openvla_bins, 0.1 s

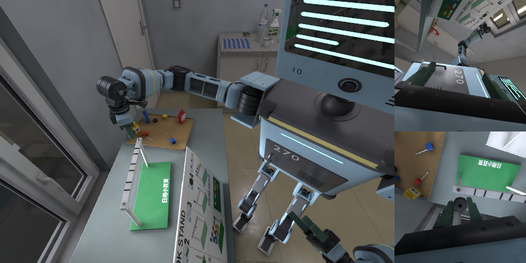R -272 6 731, 3 70 71, 43 63 -64, 31. L 343 291 599, -63 -70 33, -15 -31 -94, 110. Base. Camera 773, -3 -71 -71

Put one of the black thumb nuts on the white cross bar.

128 129 129 128 128 128 1 128 128 128 128 128 128 255 128 128 128
